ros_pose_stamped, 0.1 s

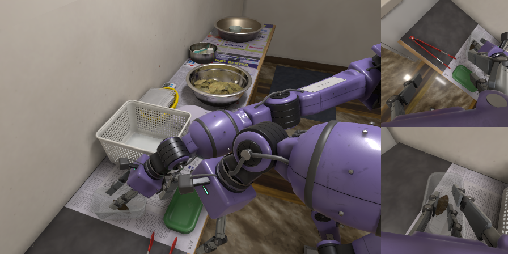R 883 238 54, 67 21 -71, 16 -98 -14, 27. L 644 359 220, 47 7 -88, 60 -76 26, 115. Camera 577 643 722, 15 -75 -65, -98 -19 -1
right_pose: {position: {x: 0.8833, y: 0.2381, z: 0.0536}, orientation: {x: -0.923, y: -0.050, z: -0.370, w: 0.094}}
right_gripper: {position: 0.0267}
left_pose: {position: {x: 0.6440, y: 0.3590, z: 0.2201}, orientation: {x: 0.907, y: 0.345, z: 0.237, w: 0.053}}
left_gripper: {position: 0.1150}

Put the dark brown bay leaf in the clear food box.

right_pose: {position: {x: 0.8832, y: 0.2385, z: 0.0537}, orientation: {x: -0.923, y: -0.050, z: -0.370, w: 0.094}}
right_gripper: {position: 0.0329}
left_pose: {position: {x: 0.6440, y: 0.3591, z: 0.2200}, orientation: {x: 0.907, y: 0.345, z: 0.237, w: 0.053}}
